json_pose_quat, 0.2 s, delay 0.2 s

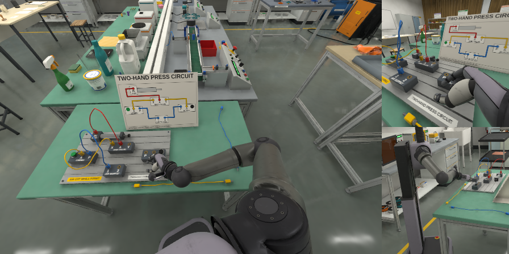R 423 22 78, 26 71 -65, 95 -32 3, 13, tips 12 21 104, 13 58 105, 5 36 62, -8 34 56. Base. Camera 118 -35 668, 56 -27 -79, -44 -90 0
{"arm": {"position": [0.423, 0.022, 0.078], "rotation": [0.232, -0.735, -0.535, -0.346], "gripper": 0.013, "thumb": [0.012, 0.021, 0.104], "index": [0.013, 0.058, 0.105], "middle": [0.005, 0.036, 0.062], "ring": [-0.008, 0.034, 0.056]}, "base": [0.000, 0.000, 0.000]}

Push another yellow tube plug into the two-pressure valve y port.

{"arm": {"position": [0.378, 0.057, 0.048], "rotation": [0.216, -0.766, -0.508, -0.329], "gripper": 0.016, "thumb": [0.012, 0.019, 0.105], "index": [0.013, 0.059, 0.105], "middle": [0.006, 0.036, 0.062], "ring": [-0.009, 0.034, 0.055]}}
